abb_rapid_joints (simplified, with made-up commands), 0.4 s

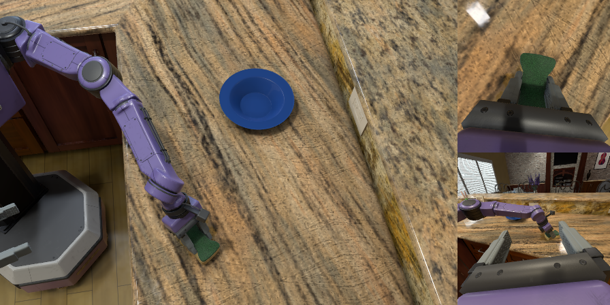R joints 144 73 42 121 18 -25 91, 510 -131 281, 45 89 -7, 89 -44 13, 94. L joints 95 12 69 42 80 59 8, 773 131 25, 52 -8 -85, -16 -99 0, 44. Torso joints 735. Camera 1048 -184 1230, -26 42 -87, 82 57 3
T_ROB_R: MoveAbsJ [143.7,72.8,42.4,121.3,17.5,-24.8,90.6], v10, fine, tool0;
T_ROB_R: g_MoveTo 94.0;
T_ROB_L: MoveAbsJ [94.8,11.8,68.8,42.0,80.0,58.9,8.5], v10, fine, tool0;
T_ROB_L: g_MoveTo 44.5;
Set_torso [735.4];

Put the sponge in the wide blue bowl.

T_ROB_R: MoveAbsJ [143.5,72.7,42.5,121.2,17.7,-24.8,90.5], v10, fine, tool0;
T_ROB_L: MoveAbsJ [95.0,17.0,70.0,41.5,82.1,59.4,1.5], v150, fine, tool0;
T_ROB_L: g_MoveTo 42.6;
